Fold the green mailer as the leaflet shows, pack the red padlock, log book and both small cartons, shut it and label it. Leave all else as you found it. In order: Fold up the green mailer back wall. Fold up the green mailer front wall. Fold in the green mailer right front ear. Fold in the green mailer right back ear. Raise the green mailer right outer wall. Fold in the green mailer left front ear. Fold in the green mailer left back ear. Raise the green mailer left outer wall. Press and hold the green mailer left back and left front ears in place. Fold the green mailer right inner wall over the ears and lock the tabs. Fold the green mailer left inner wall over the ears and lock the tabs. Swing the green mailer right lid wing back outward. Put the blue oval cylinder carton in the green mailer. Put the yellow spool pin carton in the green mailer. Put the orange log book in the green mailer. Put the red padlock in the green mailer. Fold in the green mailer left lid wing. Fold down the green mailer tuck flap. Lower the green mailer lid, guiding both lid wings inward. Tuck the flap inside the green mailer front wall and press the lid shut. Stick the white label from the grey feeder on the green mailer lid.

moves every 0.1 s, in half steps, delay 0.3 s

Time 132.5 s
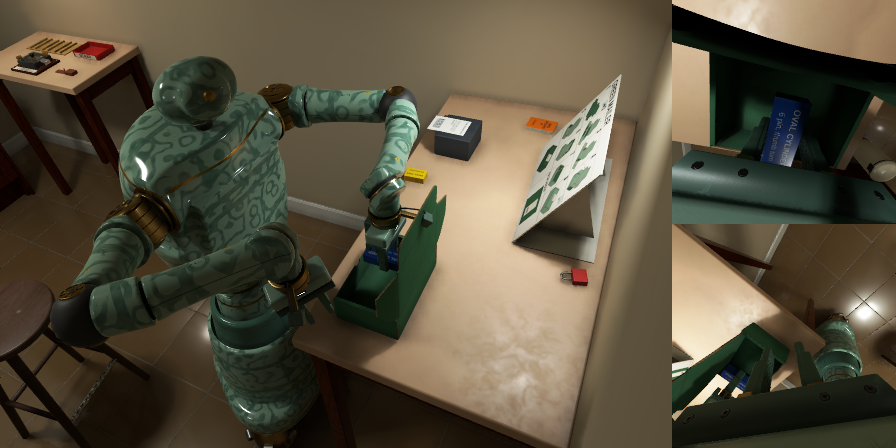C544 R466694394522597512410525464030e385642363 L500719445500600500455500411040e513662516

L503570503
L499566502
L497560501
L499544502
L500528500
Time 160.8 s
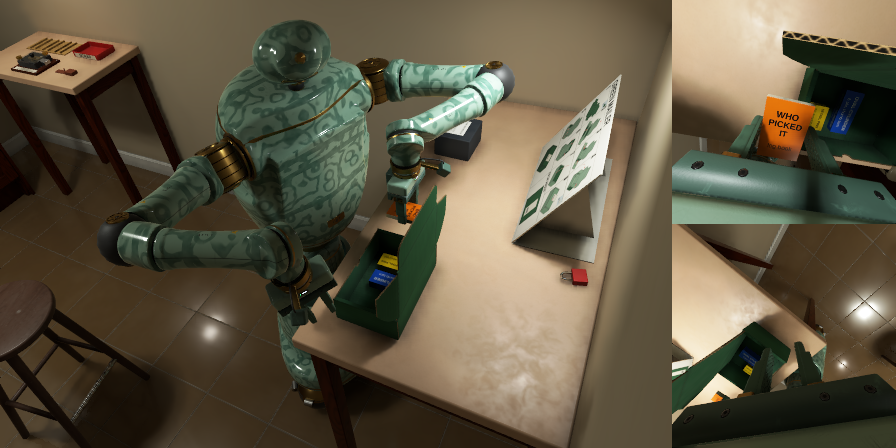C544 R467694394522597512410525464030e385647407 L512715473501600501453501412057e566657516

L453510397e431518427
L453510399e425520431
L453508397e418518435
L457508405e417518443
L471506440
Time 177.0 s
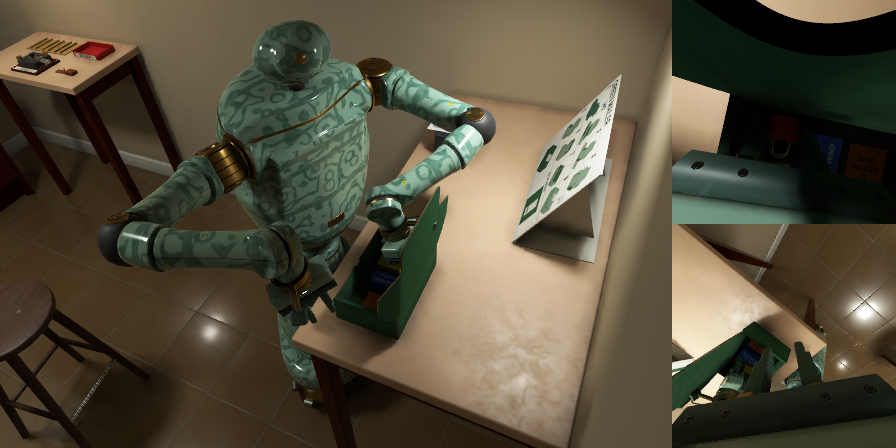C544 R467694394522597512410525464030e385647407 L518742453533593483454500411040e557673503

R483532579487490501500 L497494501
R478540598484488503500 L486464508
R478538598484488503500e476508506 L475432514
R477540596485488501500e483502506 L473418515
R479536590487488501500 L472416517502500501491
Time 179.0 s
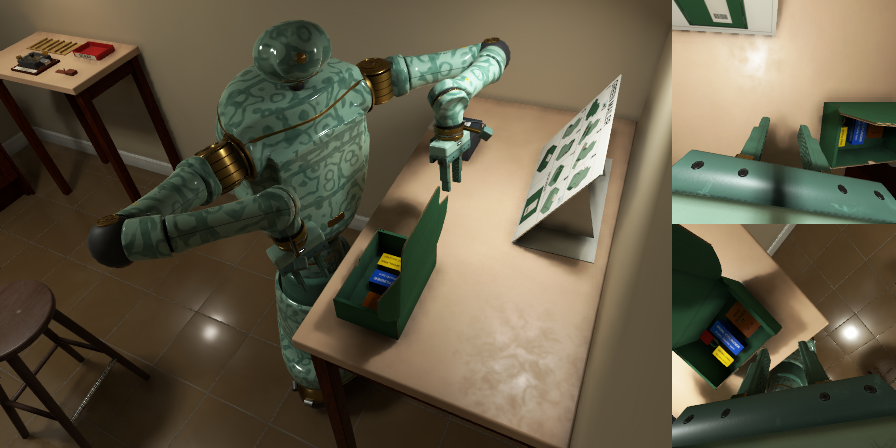C544 R460707424519598498416516449040e379649409 L546708497500598480437485424040e578664572

hold
R499498502
R499488502e498506499 L499490502e499494497
R499472502e498504499 L499474502e496482500
R497458501e497492501 L499456502e493464502
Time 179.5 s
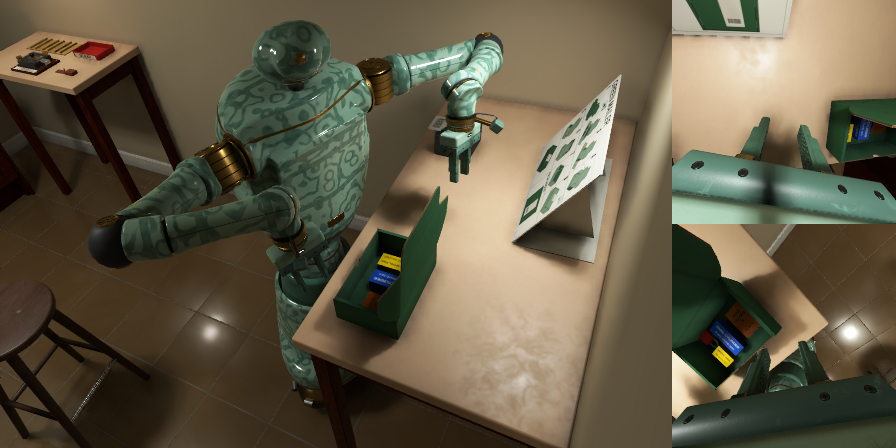C544 R460707424519598498415516449040e379649409 L548708499498598480437483424040e577664576

R497448501e499482502 L499448502e493454502
R499454502e499480504 L499454502e493456502
R500458500e499474504 L500458500e493458502
R500460500e499470504 L500458500e493458502
R499456502e499470504 L497456501e493456502
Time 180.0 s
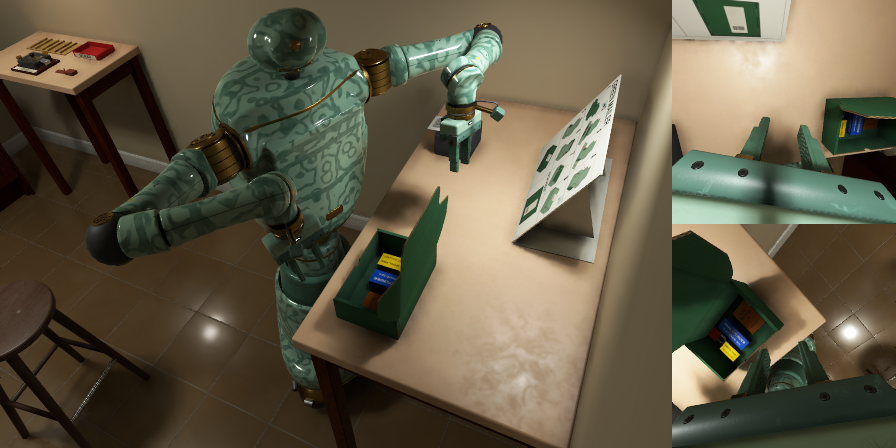C544 R460697424520598498415516449040e379648409 L548698499498598480437484424040e576658576

R500456500e500470504 L500456500e493454502
R500462500e500472504 L501462498e493456502
R503476499e501482503 L501476498e495466502
Re500494500 L500492500
R500500500
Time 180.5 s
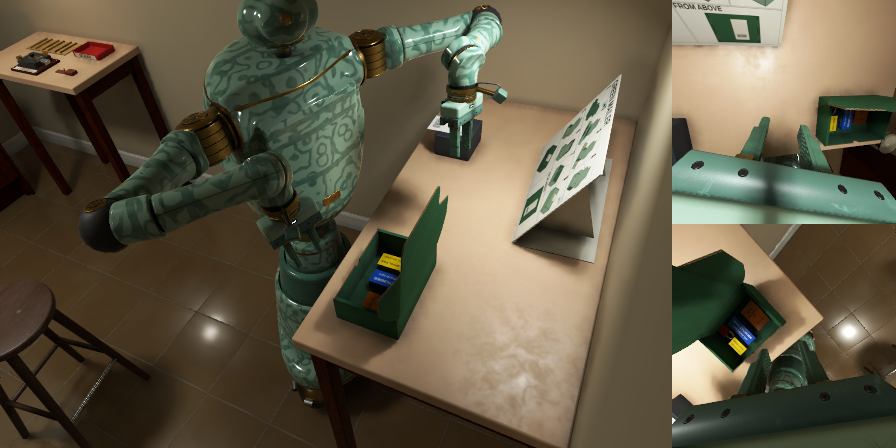C544 R460686424519598498416516449040e379639410 L548686499498598480437484424040e574644577

hold
hold
hold
B500499500
B499495502
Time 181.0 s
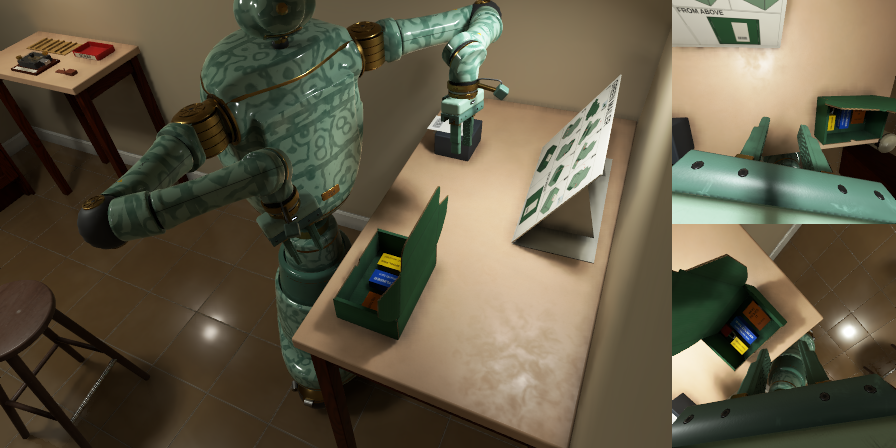C544 R460685424519598498415516449040e379638410 L548686499498598480437484424040e573642577

B498489506
B496482509
B495475512
B494468515
B493463519
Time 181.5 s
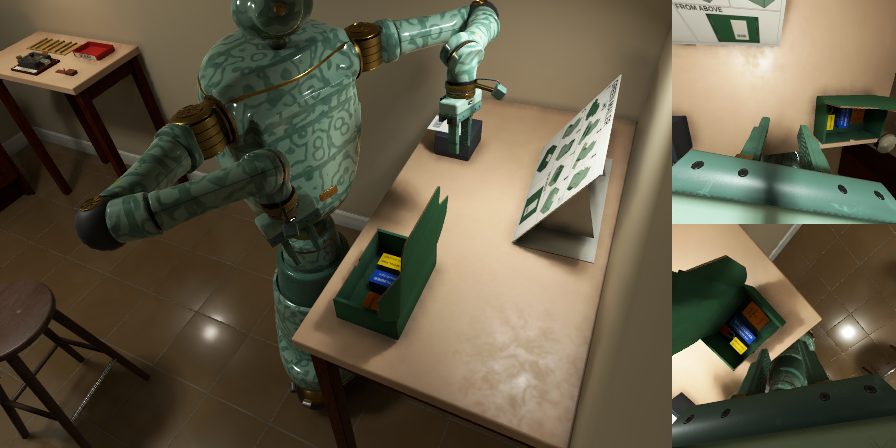C544 R459685423519598498416516448040e378638409 L546686499498598480437483424040e571642577

B492458521
B491455522
B491451524
B491449525
B491447526
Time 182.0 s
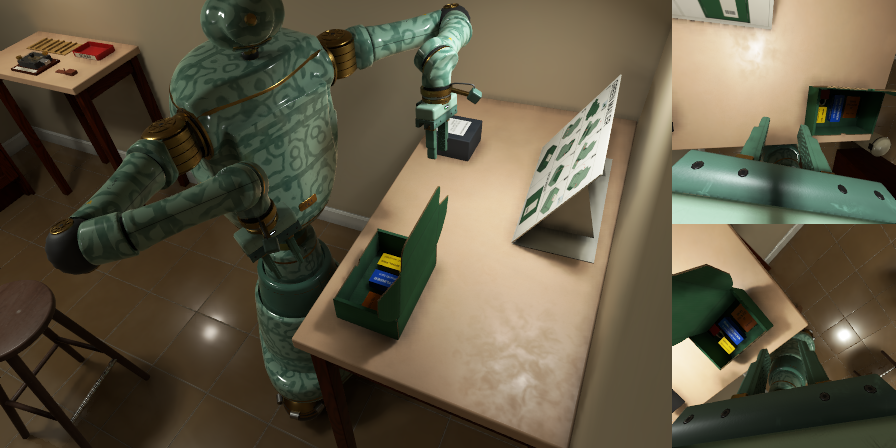C544 R450685415519598500419516443040e371638397 L532686496500598480442483420040e554642576

B490447526
B490447526
B490449525
B491452523
B492455522
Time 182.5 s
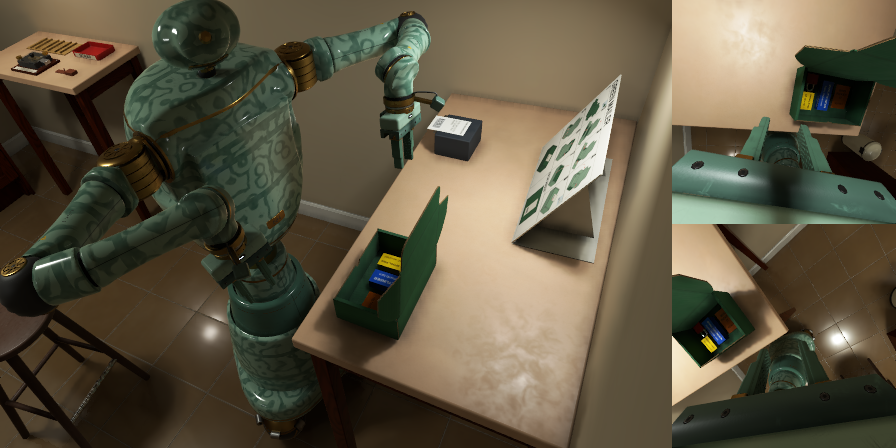C544 R437685402519598501425516436040e360638377 L512686490502598480450484415040e526642572

B493459520
B493464518
B494470515
B495476512
B497483508
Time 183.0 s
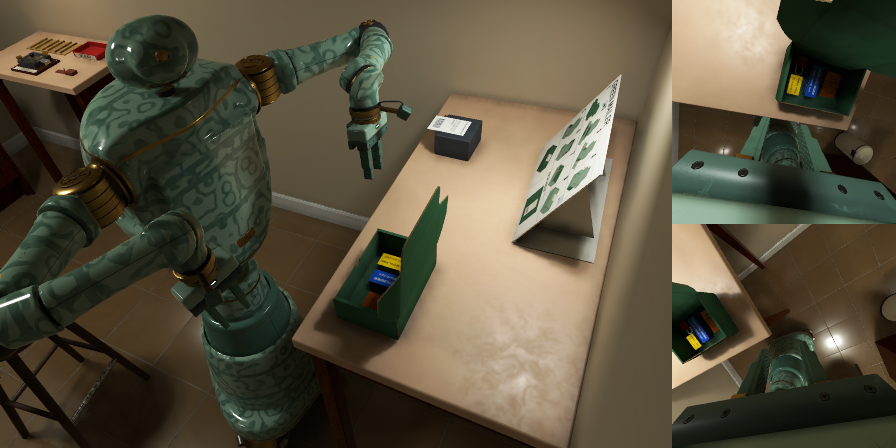C544 R427685389519598503430516430040e352638357 L494685483503598480457484411040e501642566

B498489505
hold
hold
hold
hold
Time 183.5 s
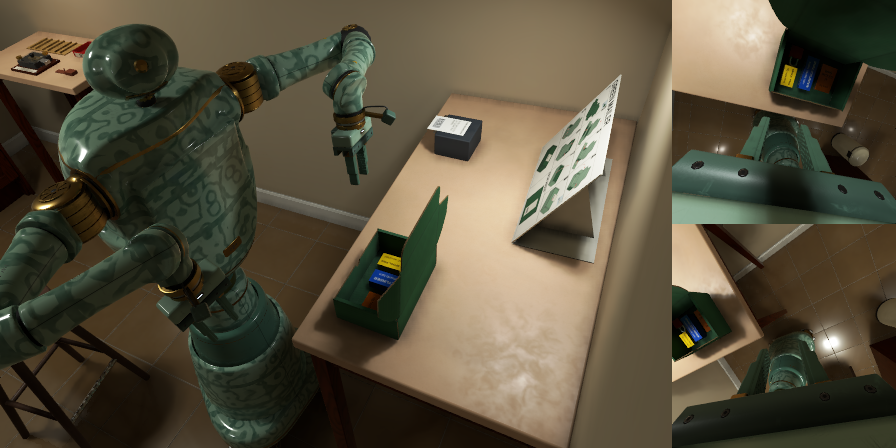C544 R423685383519598504433516428040e349638348 L487685480504598480460484410040e490642562

hold
R538504519511516500500
R578508538521532501500 L504500501498504499500
R598512546525540501500 L523504507496524494500
R600512546525542501500 L542510514492544488500
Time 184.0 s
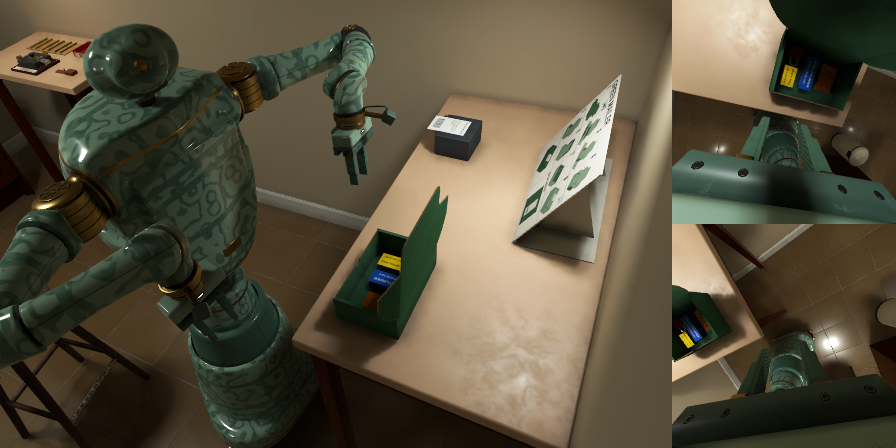C544 R426685385519598505430518431040e352638348 L487685480504598480460484410040e490642562

R598512548526542499500 L549510517488556487500
R598510548526542499500 L551508517488558487500
R598510546526542499500 L552508515489558485500
R598510541526542499500 L552510515489558485500
R594510535528544500500 L549510517489558485500
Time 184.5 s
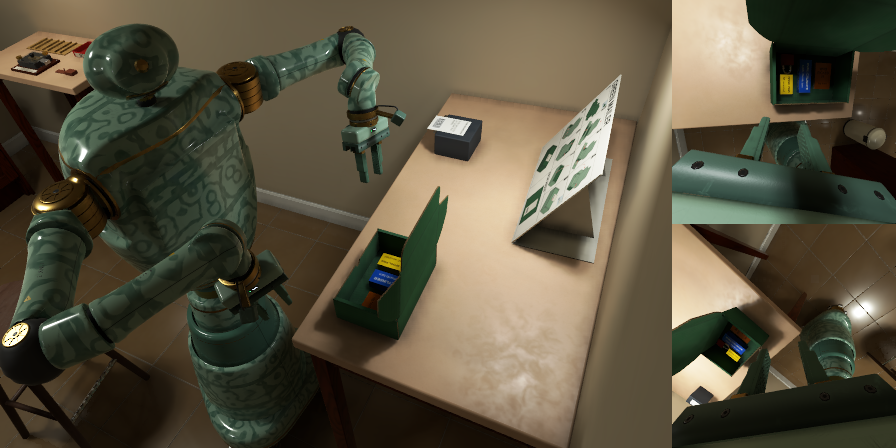C544 R449688396522596519412528462040e372643350 L496687482503596472433482428040e487645568

R586508528529548502500 L549510517487558484500
R572506514532548506500 L552508509486558486500
R559502501531548508500 L555508502483558487500
R548502491533548510500 L560506488482558491500
R544500487533550510500 L566504478479558492500
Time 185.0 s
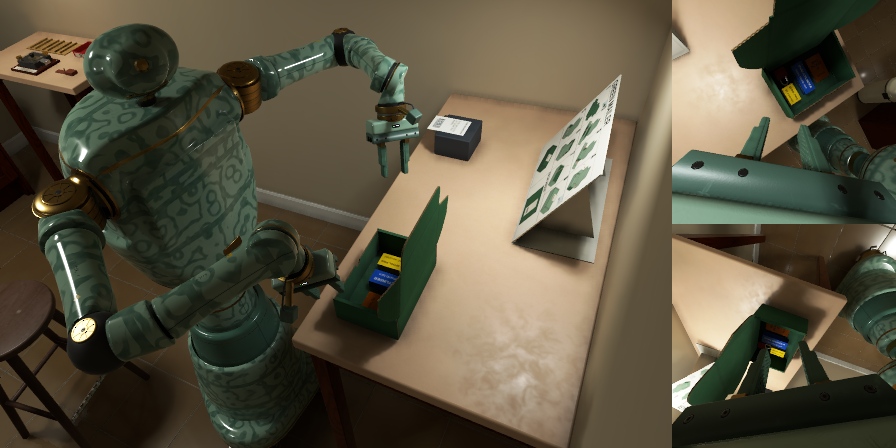C544 R472690405529590532405529506040e390651357 L509690486497592461405486473040e483649573

R542500486533548510500 L570502467476558495500
R542500486531546509500 L573502459475556499500
R539500487528544511500 L572500457474552501500
R537498486528542511500 L567500459477548500500
R525498490521530506500 L543500471484534498500
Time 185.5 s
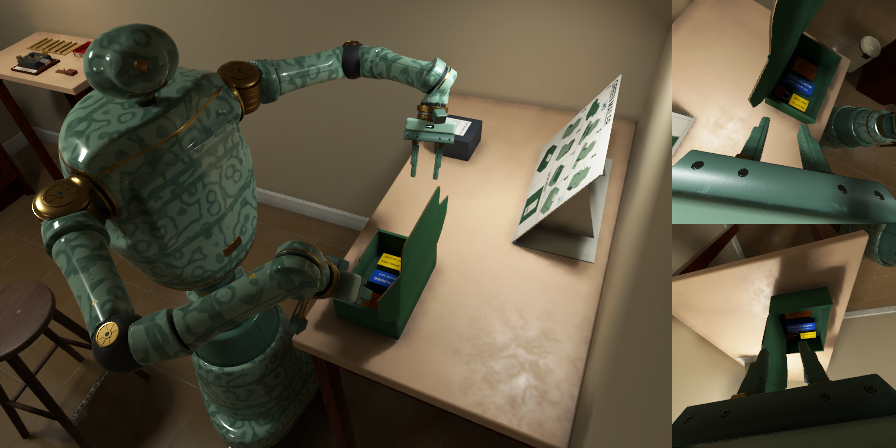C544 R484691402537582543415512551040e395657361 L526692481479584450404491526040e488654564

L516500485
hold
R497498501498500499500 L499498504501500498500
hold
R500500500
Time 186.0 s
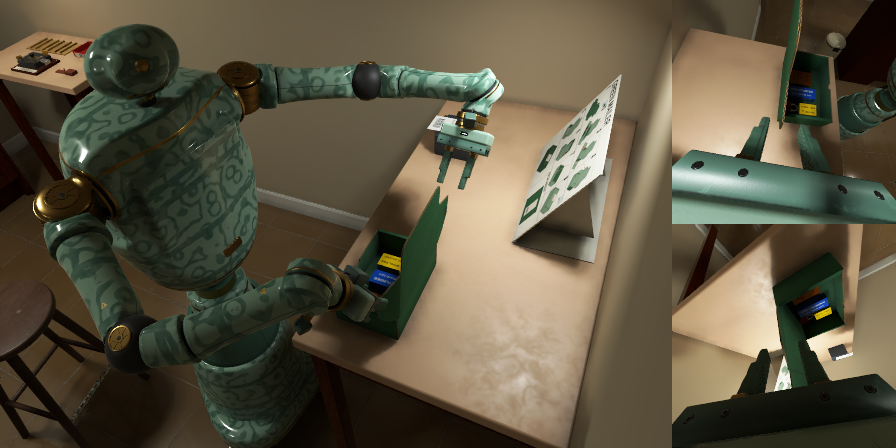C544 R491691399544577546431496572040e397661363 L538692474463576447416496554040e496656540

L498498499
R502504505 L495502496
R513526516 L490516488
R525546524500498500500 L484530479
R532554529500496500500 L482536474500502500500
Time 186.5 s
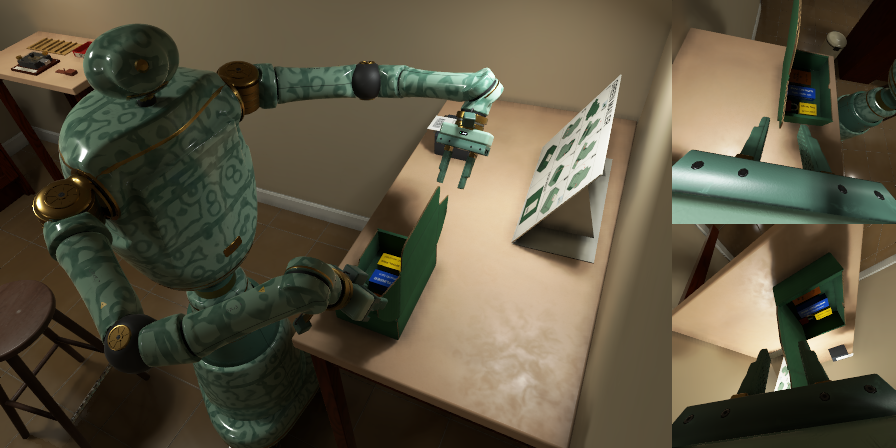C544 R491691400544577546431497572040e397661363 L538692474463576447416497554040e496656540

R529546526500498500460 L480536473
R513528516 L478534473
R502508505499500497500 L481530478500502500460e497512497
L488516487e499504497
L495504496e497502501
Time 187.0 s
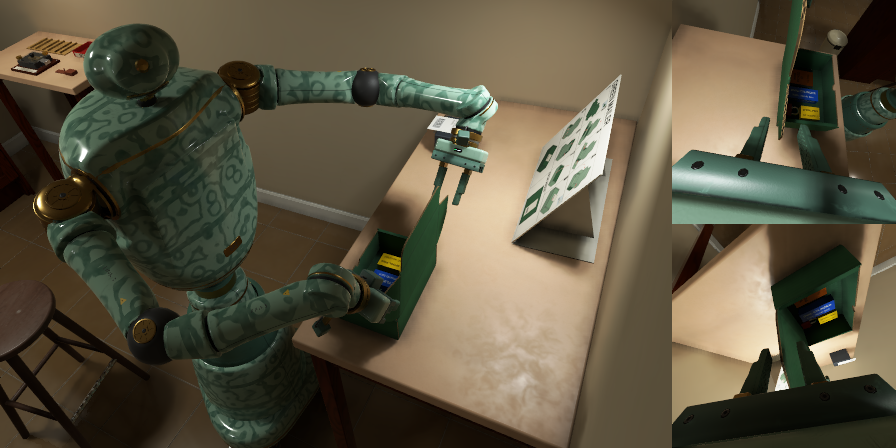C544 R498703406543577547429496571005e403666369 L533701467463577448416497555040e495662539

Le499500502
R499498502502506501500 L497500501498492499500
R496498505500522500500 L492498503500472500500
R493498508499536502500 L486498508500452500500
R489498511499544502500 L484498509501444498500
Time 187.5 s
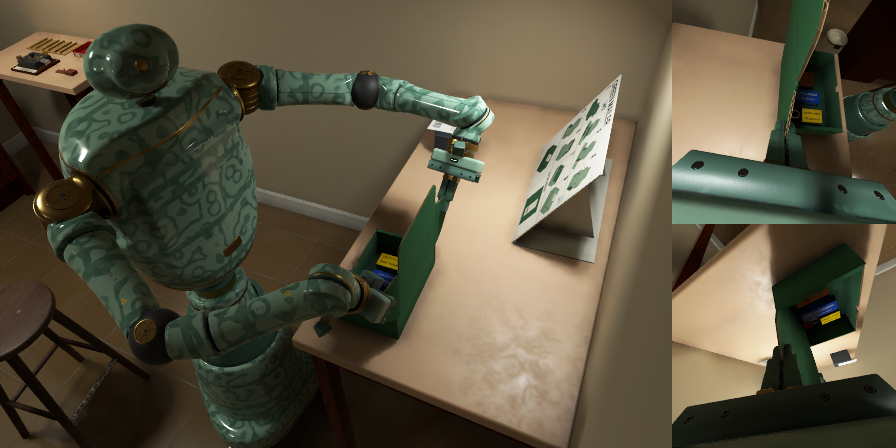C544 R498703406544577546430497571002e402667369 L532703466462577448416496555002e495662539

R491498512499544502500e487514495 L483498506501442498500
R493498512499546502500 L484498503503442499500
R493498512499546502500 L484498503502442501500
R495498513499544502500 L483498500502442501500
R496498511499544502500 L484498498503442499500
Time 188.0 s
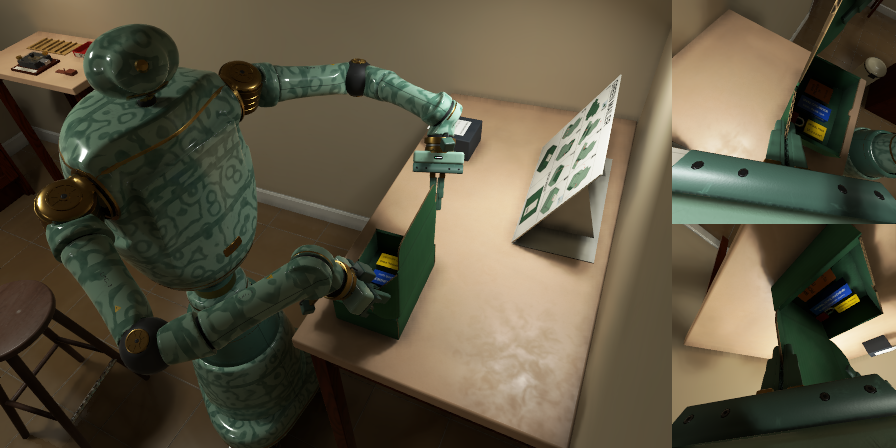C544 R496702408558577526461498592002e398670367 L528703467492577437400497508002e489662560

R498498512499544502500 L484498496503442499500
R500498513499544502500e529470513 L485498494503442499500
R499498515499544502500e536452513 L487500495502442501500
R500498513499542502500e540444519 L488500491502444501500
R500500513499542502500e543444527 L489500489504444501500
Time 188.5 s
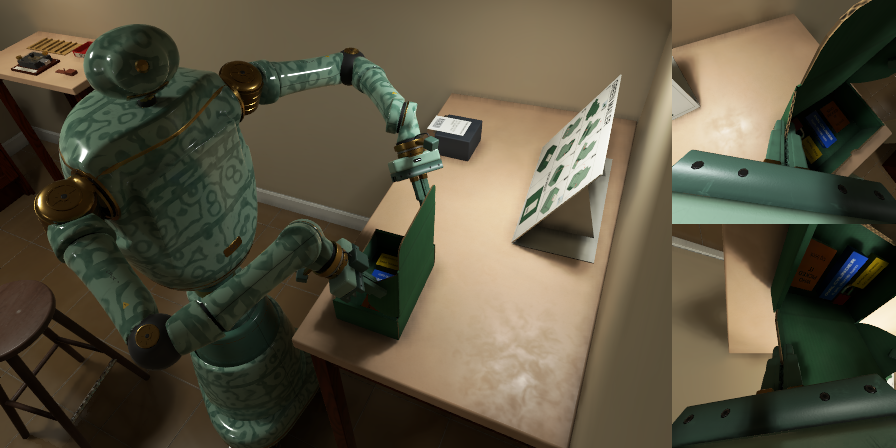C544 R495702411563578503497499600002e401670369 L524703466522578441408498462002e486659566

R502498511499544502500e547442535 L489500489502442501500
R504500512499544502500e548444542 L490500488503442499500
R504500512499544502500e546444547 L490500486503442499500
R505500510499544502500e543446555 L493500485502444501500
R503500510499540502500e537454555 L495500485502450501500
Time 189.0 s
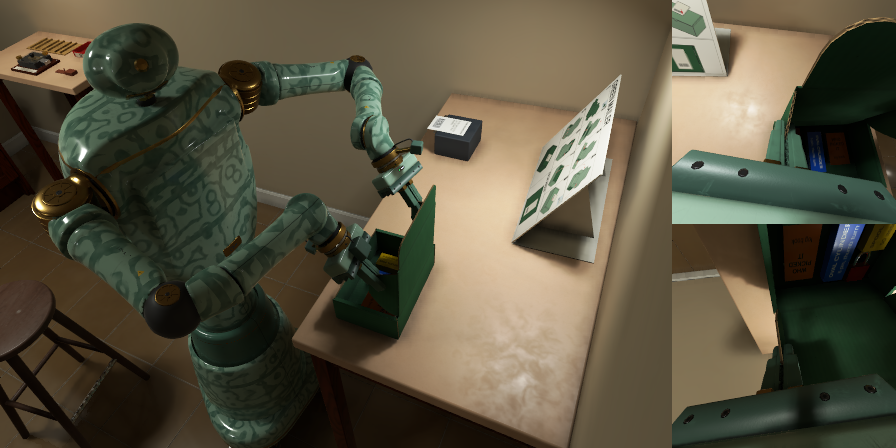C544 R496702415557578475541500591002e414654377 L520703464551579465444499417002e491662555

R502500507499526502500e524468539 L497500490500466500500
R499500502500504500500e507478511 L499502497500492500500
R496500494500470500500e479472466 L503502508500528500500
R492500486502442501500 L505502515500558500500
R489500483502430501500 L508502518499570502500
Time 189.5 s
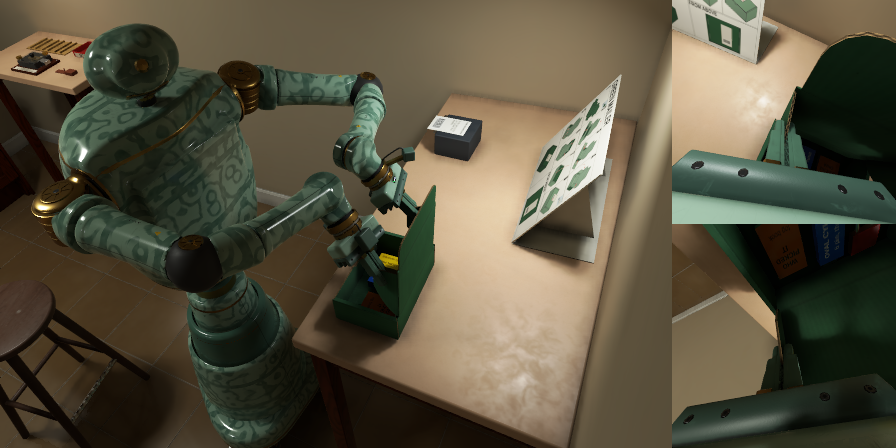C544 R497702416547578460564500577002e421645387 L519703461560579486476500403002e494664541

R492500482502428501500e438510425 L509502516499570502500
R494500481502430501500 L511502515502568501500
R497500484500440500500 L510502512500560500523
R497500490501462498500 L508502507500538500500
R500500496500482500500 L500492511500516500500
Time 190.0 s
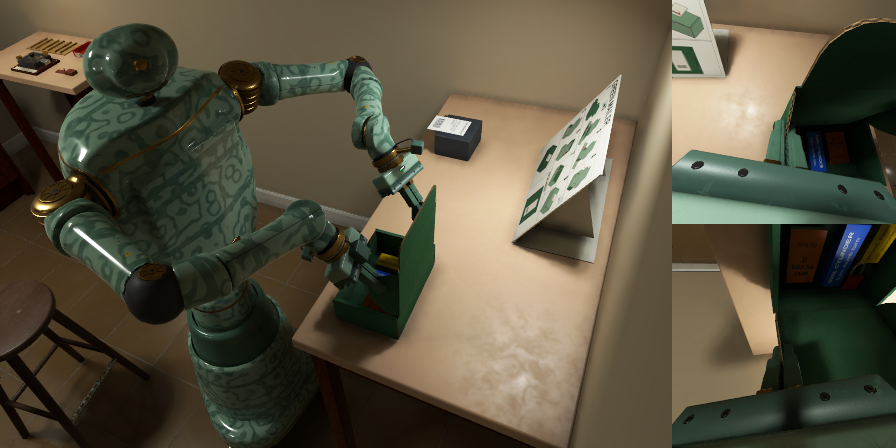C544 R496702413561579492515498599002e410643372 L521703464543578455430499429002e489662559

L486458531
L473428543498496499475
L471412532493480502500
L477408510486466503500
L484410492480454503500
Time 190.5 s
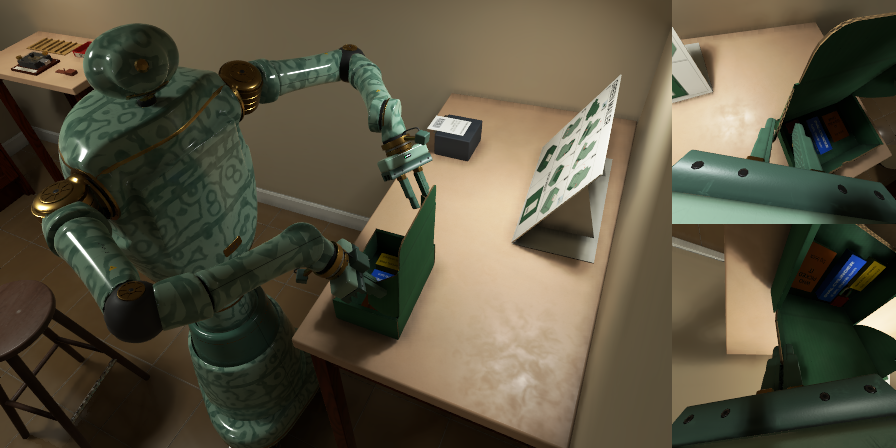C544 R495702411562578507491498600002e403645366 L520696471532578446415498447024e484655570

L492416476478450502500
L502426454481452499500e544490429
L515440433486458492500e554492403
L528466414494472487500
L535488406499484485500
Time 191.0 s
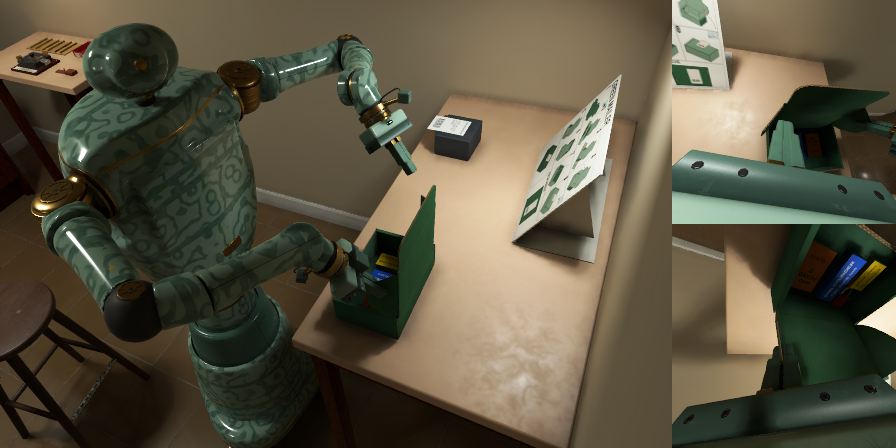C544 R495702411562578507491498600002e403645366 L517675469549571449437487423000e485651569

L539500403504490482500
L539504403506492483500
L538508405506494483500
L534518417504494484500
L522538448502496488500
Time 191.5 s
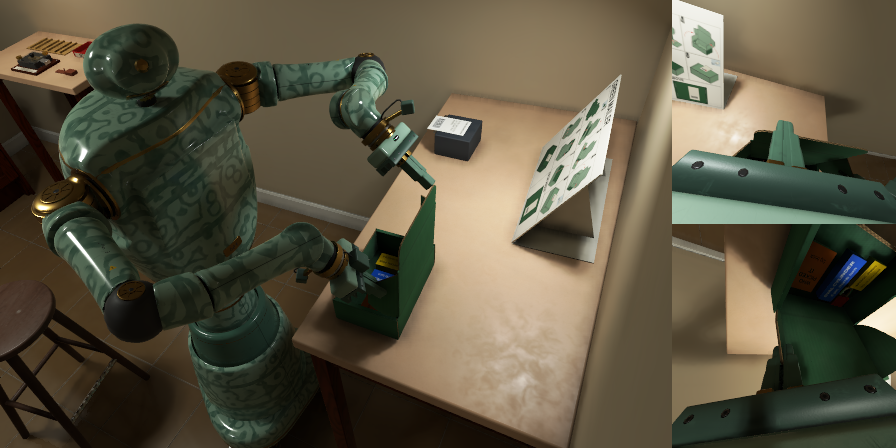C544 R495702411562579507491498600002e403645366 L526670443567562460453494412000e497652535

L510550480
L503534497
hold
hold
hold
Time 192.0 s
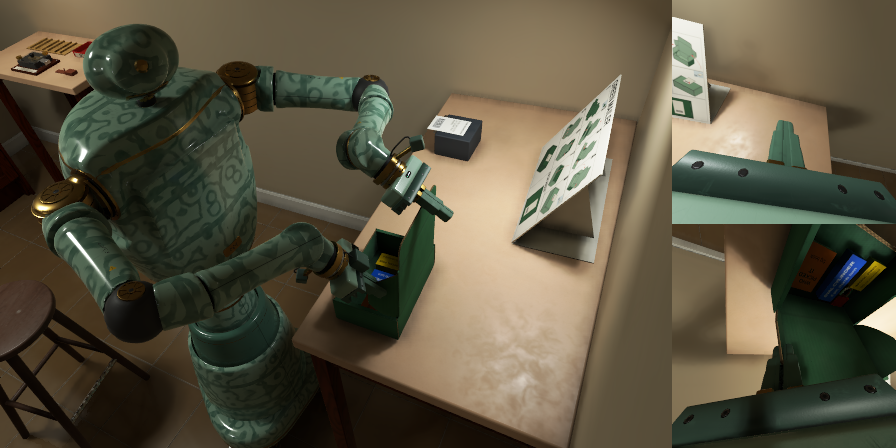C544 R495702411562579507491498600002e403645366 L531677431573557463455500411000e497657523

L479496516
L458494527e501494520
L445492533501498498500
L446496531499498497500
L444504528499500497500
L445510526499500497500
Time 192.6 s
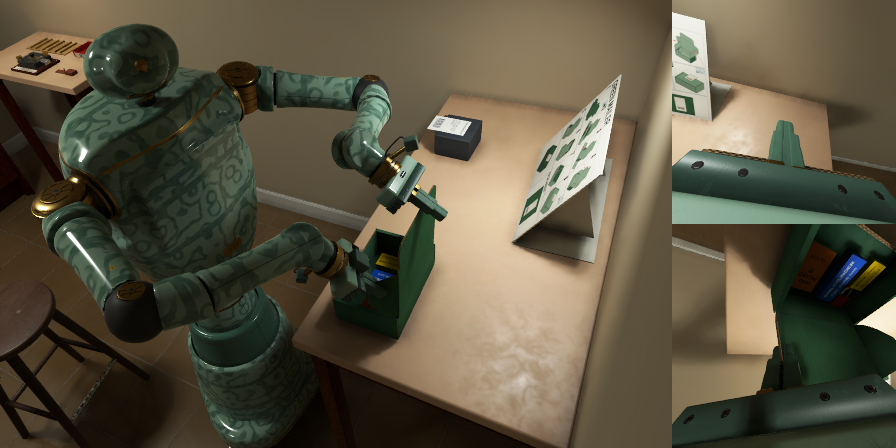C544 R495702411562579507491498600002e403645366 L527677434573557463455500411000e497657525

L448520525500500496500
L453532523498500493500
L461542519495500490500
L468548516492500486500e490534509
L479552511492500482500e488538508
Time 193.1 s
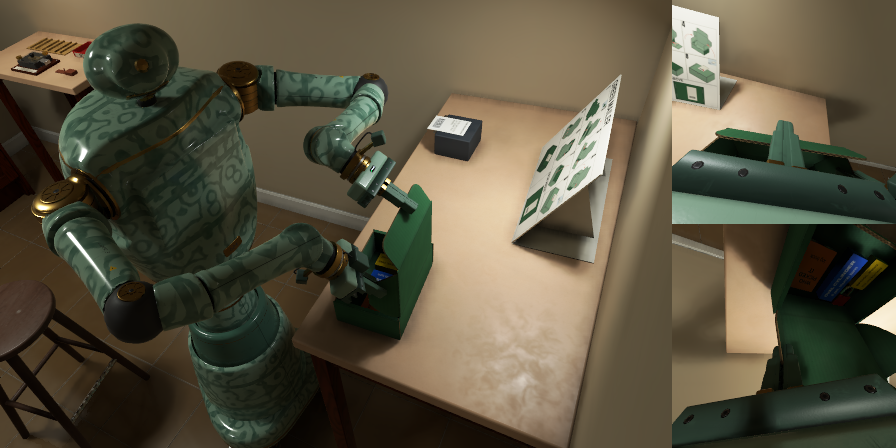C544 R495702411562578507490499600002e403645366 L512679442576553462456500410000e497661529

L488558504492500482500e487540506
L503560497490498481500e488538504
L511554493490498481500e490528503
L510536495494500487500e495516502
L501514498501502498500
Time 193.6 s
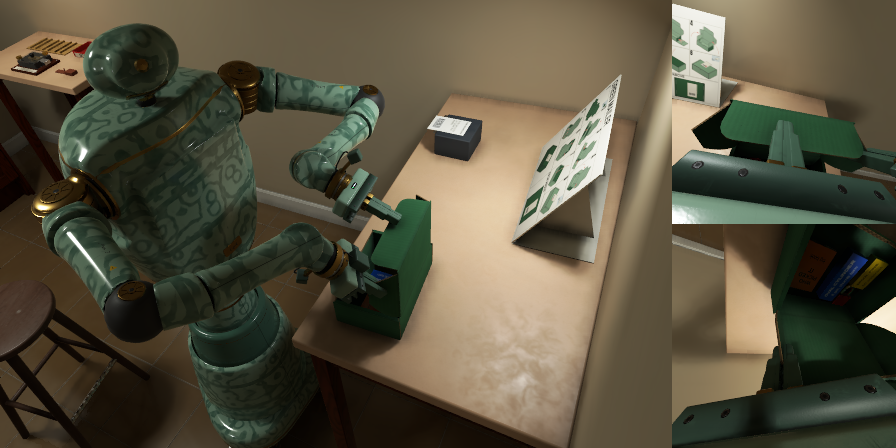C544 R496702411562578507491499600002e403645366 L506690445582540459456500410000e494669531

L494484504505500508500
R498498499502500501523 L490458505507500515500
L496442500508500518500
R493494502501500498500 L506438496510500519500e515458493
R470466499499496497500 L513438494509500516500e516450491
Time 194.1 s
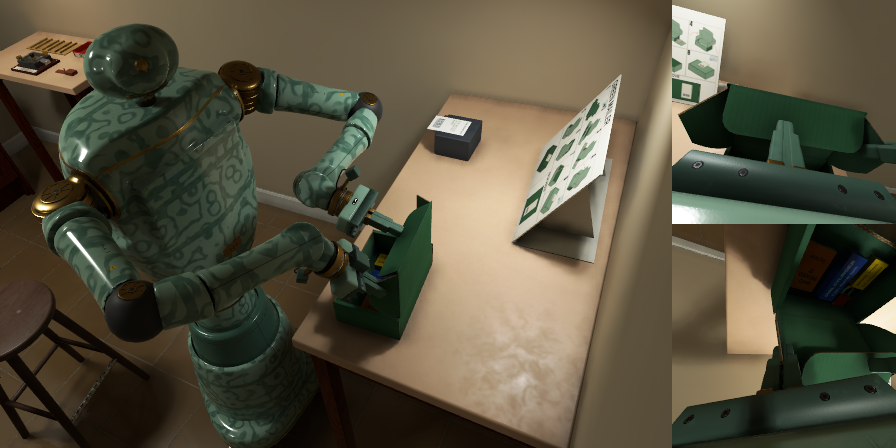C544 R496702411561579507491499600002e404645366 L507695444585533458456500410000e493672532

R448436495497490497500 L515442499506500517500
R444436490490476503500 L506458541499496532500
R454456485485464511500 L498478585489492545500
R472476483478454518500 L497492610487488553500
R483490483476448519500 L501500611486488555540
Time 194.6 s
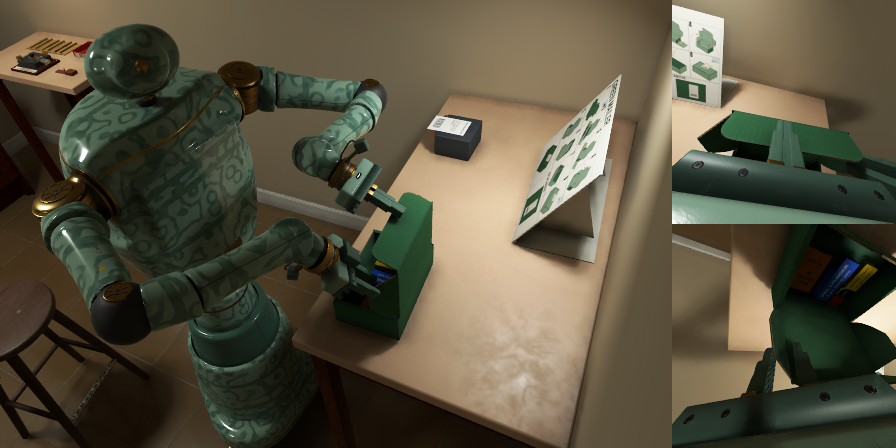C544 R490696410562578508488499599025e399641362 L509681444578549461456499410000e496662530

R487496478475446521500 L515506597489484558540
R488500476475446521475 L531514582494482560540
R492508476475446521500 L551522564499480559516
R502518473477446521500 L563530554502478558500
R516536470481446523500 L571532544502476558500
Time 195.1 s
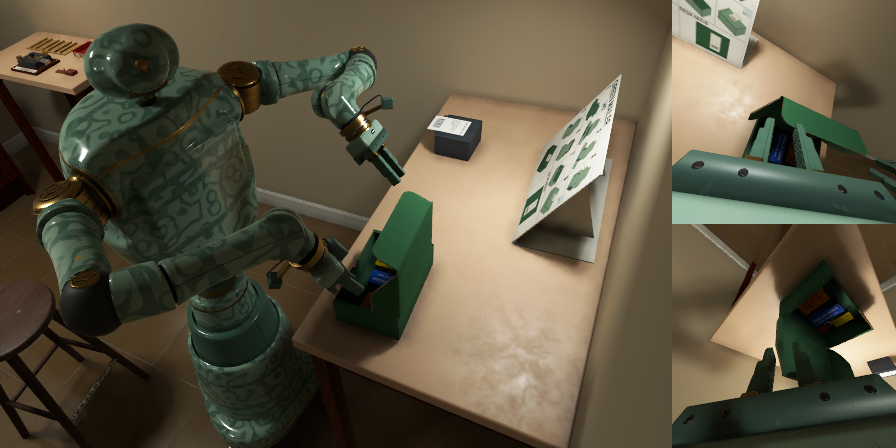C544 R483690405547587515450512586025e395631361 L510678468553576462472473408040e491654558

R524546471485450522500 L568536534504476557500
R517534483492466514500 L563546502506476552500
R507512494 L558558471508476546500
R499500497498498499500 L549564444511476538500
L540562434513478528500
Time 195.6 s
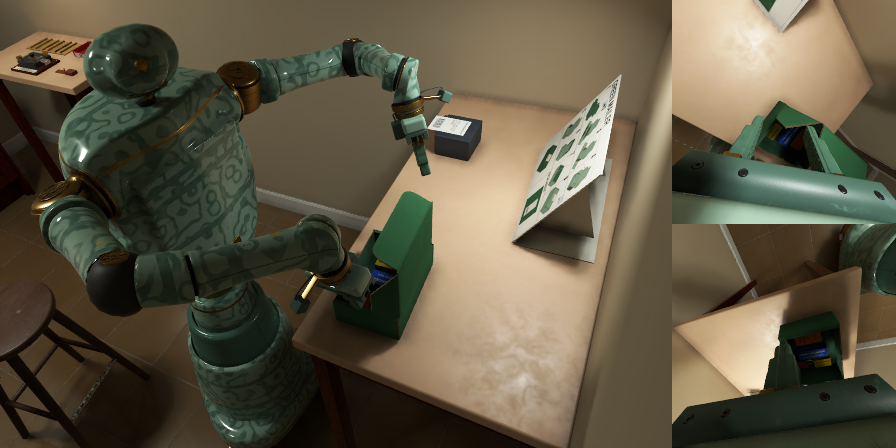C544 R485696398521597515414511550000e405631368 L526685481514594470507469405056e490652562

L523542455509486516500
L509516482
L500500500
hold
R501500503 L494500498
